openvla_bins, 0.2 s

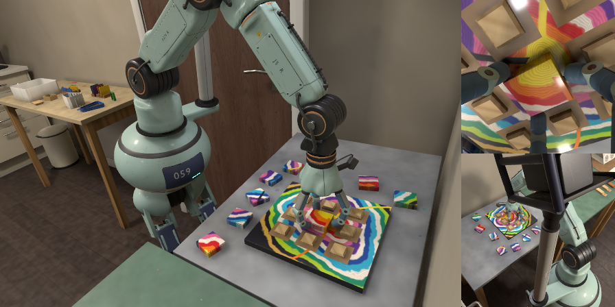R 207 148 707, 12 87 47, -8 48 -87, 59, tips 0 -38 146, 31 18 146, -33 20 146. Base. Camera 525, -11 -87 -48

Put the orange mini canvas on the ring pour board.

123 119 122 127 125 127 122 128 127 128 129 129 128 127 128 128 128 128 128
